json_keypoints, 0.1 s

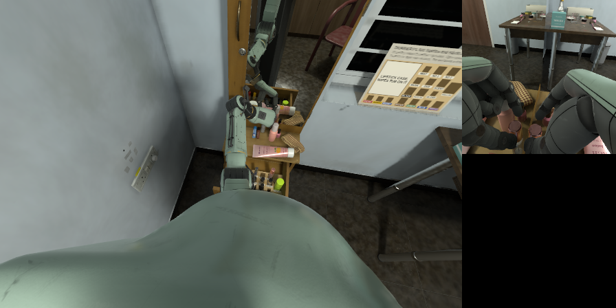R 785 1 258, 53 -5 -85, -7 -100 1, 19, tips 19 29 149, 20 83 150, 8 53 88, -13 48 79. Base. Camera 96 17 1005, 50 13 -86, 25 -97 0
{"arm": {"points": [721.4, 6.4, 359.4, 786.6, 20.5, 257.7, 783.7, -18.6, 258.0], "thumb": [19.2, 29.4, 149.0], "index": [20.1, 82.6, 150.2], "middle": [7.9, 52.9, 87.8], "ring": [-13.4, 48.3, 79.3]}, "base": [0.0, 0.0, 0.000]}

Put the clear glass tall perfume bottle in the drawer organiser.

{"arm": {"points": [721.5, 6.6, 359.2, 786.7, 20.6, 257.5, 783.8, -18.4, 257.8], "thumb": [19.3, 29.1, 149.0], "index": [19.8, 82.6, 150.1], "middle": [7.9, 53.0, 89.2], "ring": [-13.4, 48.2, 79.4]}}
